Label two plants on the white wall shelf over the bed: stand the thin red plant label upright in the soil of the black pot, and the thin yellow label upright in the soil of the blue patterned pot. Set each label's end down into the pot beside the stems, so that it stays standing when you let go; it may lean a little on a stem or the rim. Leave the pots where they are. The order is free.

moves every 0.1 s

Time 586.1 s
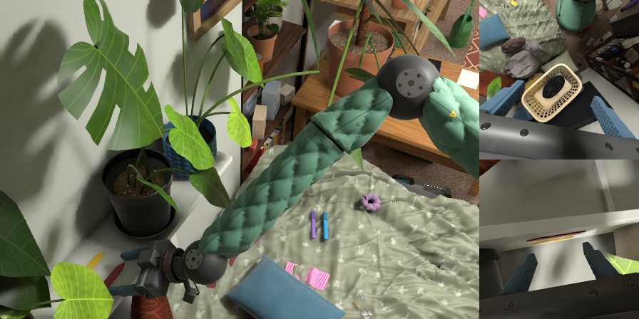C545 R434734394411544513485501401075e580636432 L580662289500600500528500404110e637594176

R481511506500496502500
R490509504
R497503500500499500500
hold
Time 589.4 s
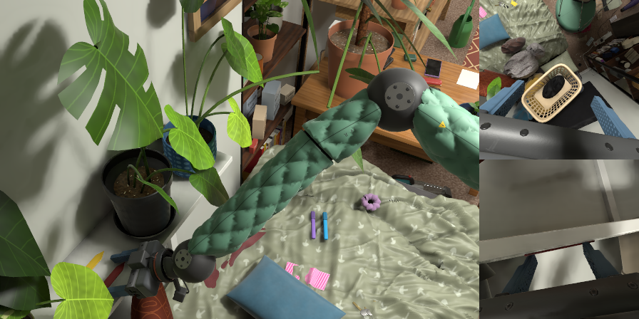C545 R429739397411544511488500401075e577642431 L580662289500600500528500404110e637594176

R494497497500502498500
R499499499500500500503
hold
R501499499
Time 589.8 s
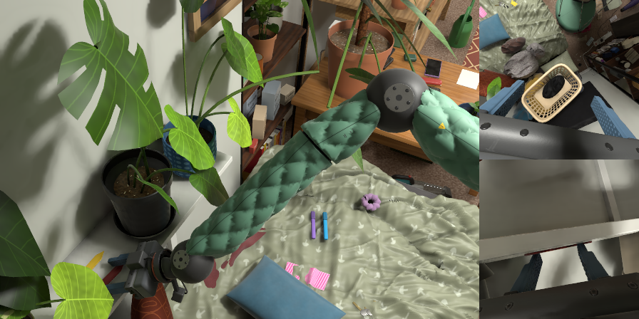C545 R429739396411545511488500401069e576642430 L580662289500600500528500404110e637594176

R502498500
hold
R502498500500500500493
R502497501
R502497502500500500481
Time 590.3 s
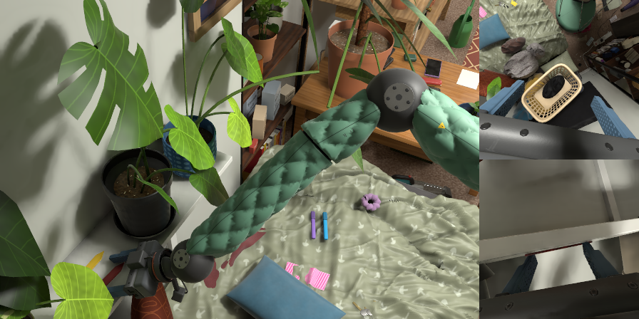C545 R429739397411545511488500401074e577642431 L580662289500600500528500404110e637594176

R502496500
R501496498500501499492
R500497495500502498500
R500497493500503498500
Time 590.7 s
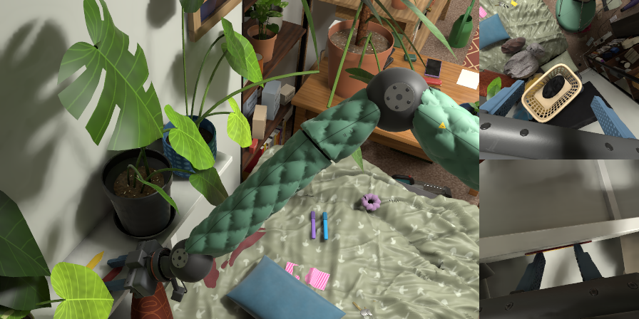C545 R429739396412546512487500401048e576640429 L580662289500600500528500404110e637594176

L502499498
hold
hold
hold
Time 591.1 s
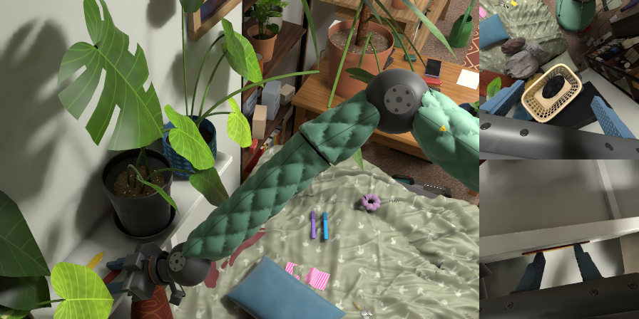C545 R428739395413547513485500401048e575639427 L580662289500600500528500404110e637594176

R502498500
R502498499
R503498498
hold
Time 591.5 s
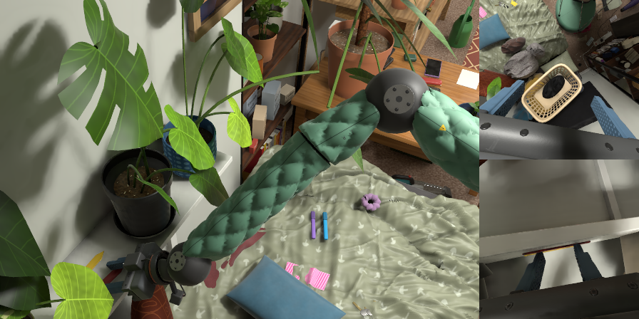C545 R429739395413547513485500401048e575639427 L580662289500600500528500404110e637594176

hold
hold
hold
hold
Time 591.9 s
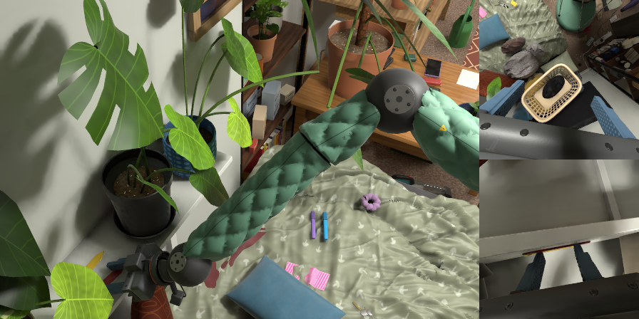C545 R429739395413547513485500401048e575639427 L580662289500600500528500404110e637594176

R505498504500506499494
R509498507499513497488
R511498507499516497500
R511498507499516497485
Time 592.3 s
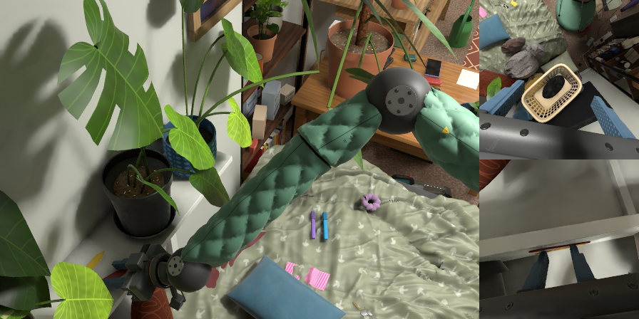C545 R431739398417549527469500405032e574635422 L580662289500600500528500404110e637594176

R511499508499516496500
R511499508499516496500e488504481
R512499508499516496500e489508486
R512499508498516497497e489508486
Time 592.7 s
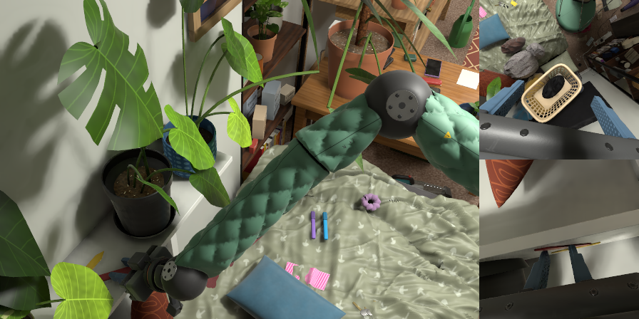C545 R435739401428554543448500414029e572633417 L580662289500600500528500404110e637594176

R512498507498516497500e488512488
R511499505498514497500e490518496
R509499499498503496500e496515504
R506498493498491496500e501508508
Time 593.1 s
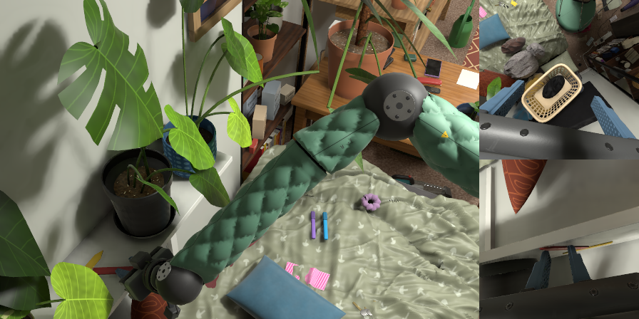C545 R439739402436559549439500421029e572636418 L580662289500600500528500404110e637594176

R503497490497484496500e504505511
R502497489497481496500e504504510
R501498488498481497500e503506508
R500498488499481497500e501507506
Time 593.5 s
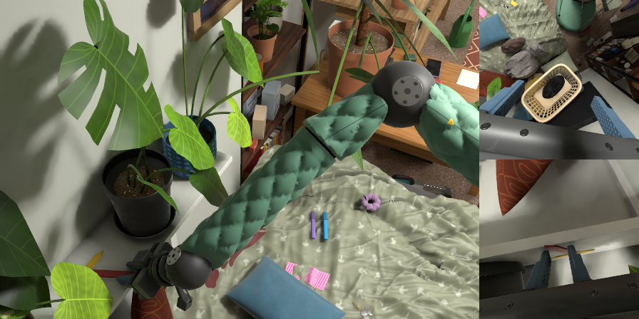C545 R439739397429564529462500408029e576635426 L581662289500600500528500404110e637594176

R500498489499481497500
R500497491499482497500
R501497494499489498500
hold
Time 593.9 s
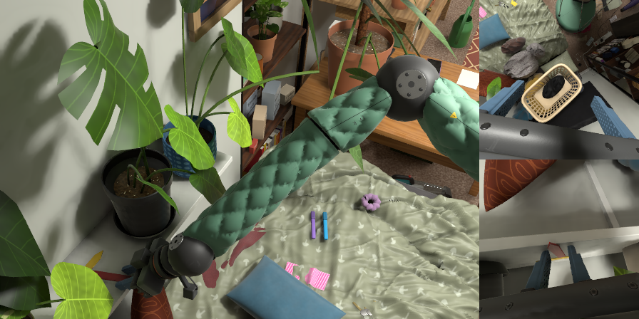C545 R438739395427567514481500402029e579634430 L580662289500600500528500404110e637594176

hold
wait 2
R503499500
hold
hold
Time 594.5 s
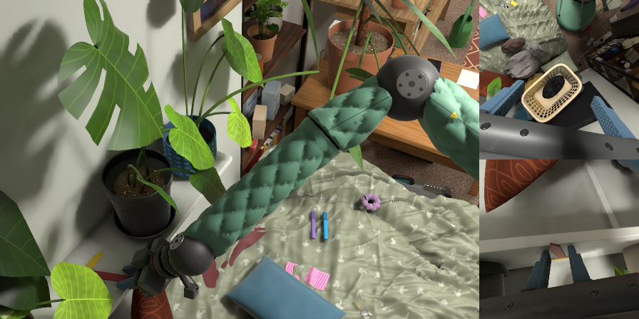C545 R438739395427567514481500402029e579635430 L580662289500600500528500404110e637594176

hold
R502496499
R502495500500499500497
R498496501
R494497503
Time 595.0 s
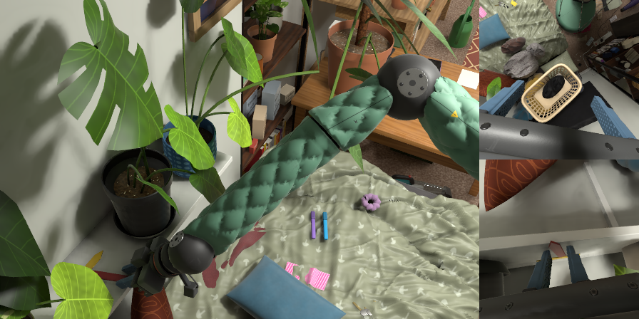C545 R438739395427567513482500402026e580634430 L580662289500600500528500404110e637594176

R492498503501499500500
R493499503
R496500502
R500500500
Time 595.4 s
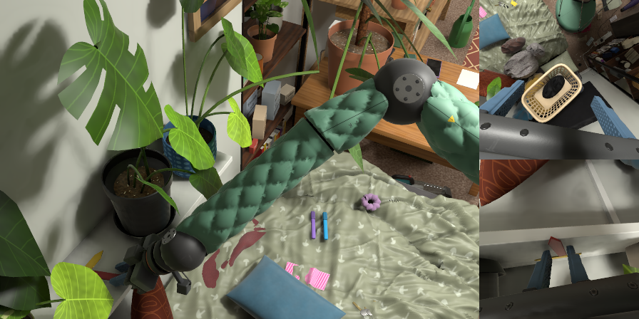C545 R434739397427567513483500402026e578635428 L580662289500600500528500404110e637594176

hold
R504498499
hold
hold
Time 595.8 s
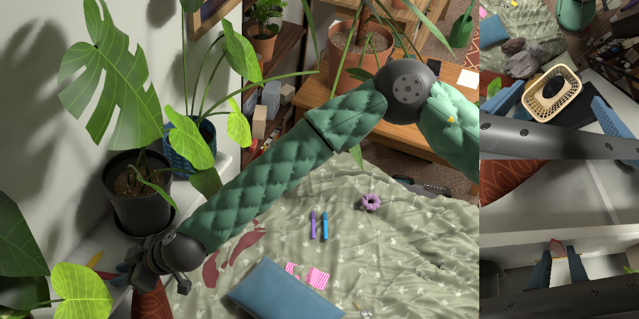C545 R434739397427567513482500402026e578635428 L580662289500600500528500404110e637594176

R502499499500500500495
hold
hold
R502498500500500500495
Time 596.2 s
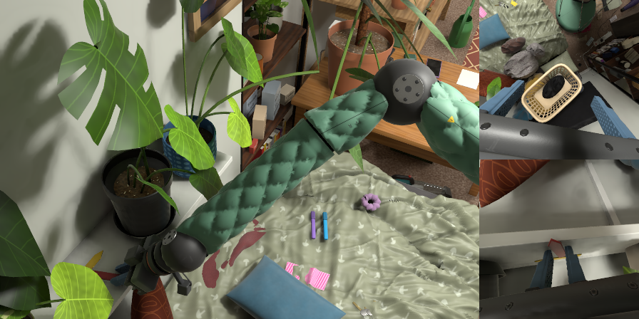C545 R434740396427567513483500402021e578635428 L580662289500600500528500404110e637594176

hold
R502498500500500500495
hold
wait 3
R506498494500503498500
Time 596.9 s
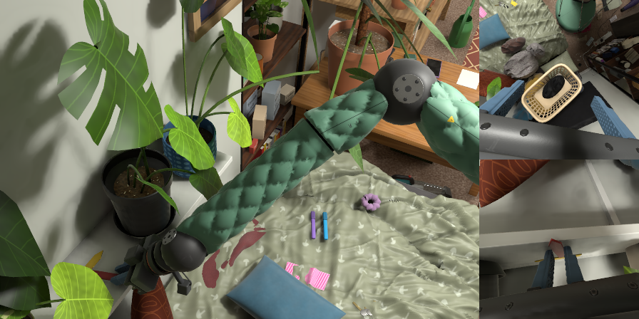C545 R434740396427567513483500402018e578635428 L580662289500600500528500404110e637594176

R511499489499506495500
R516499483498510491500
R519499481497512487500e486497475
R520500479496513485500e485503477
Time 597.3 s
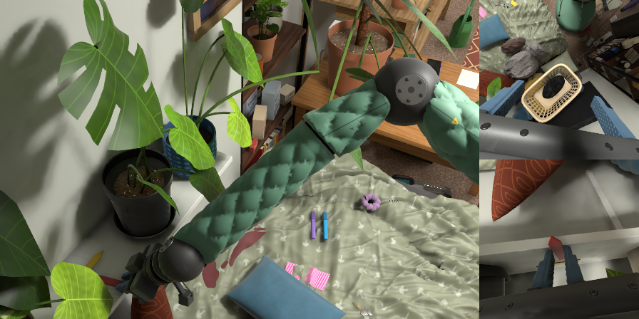C545 R439740391437575519471500404018e576631422 L580662289500600500528500404110e637594176

R518500482495512484500
R516499484493510483500
R513498487492509483500
R510499490492507483500
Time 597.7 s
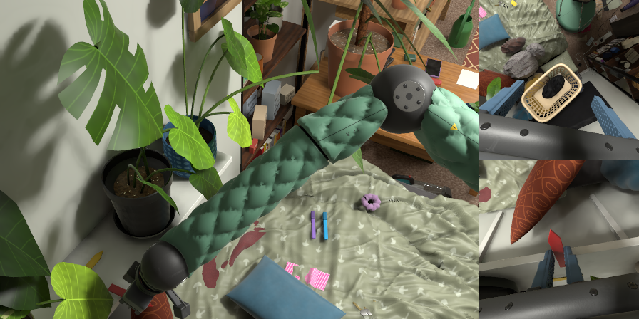C545 R445740384459589520456500410018e573632418 L580662289500600500528500404110e637594176

R509500492492505484500
R507497495494503490500
R506494497
R505483497500502501500
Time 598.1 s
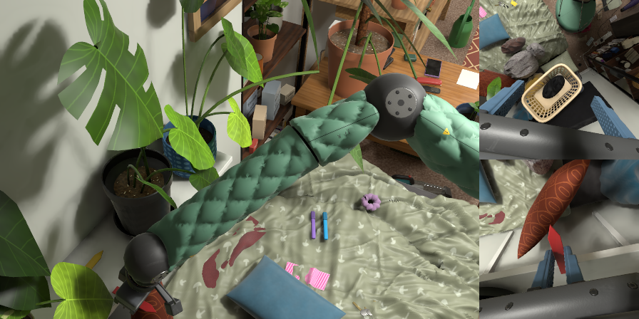C545 R447740382474596514452500412017e572636418 L580662289500600500528500404110e637594176

R506474498502503503500
R505466498502505505500
R504464499502506507500
R504459499502507509500
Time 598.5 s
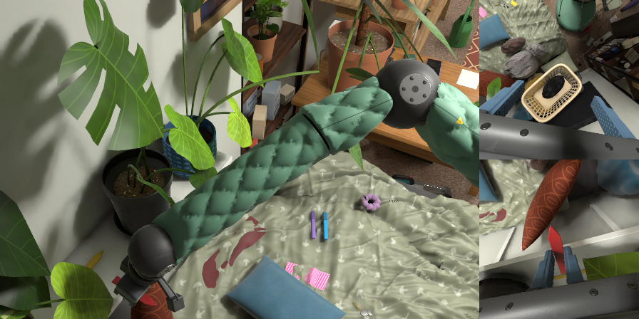C545 R449729381469593518446498416017e576628419 L581662289500600500528500404110e637594176

R504454500503509510500e506481493
R503446500502512512500e508484498
R503440501502514515500e509487501
R503437503501519518500e509492504
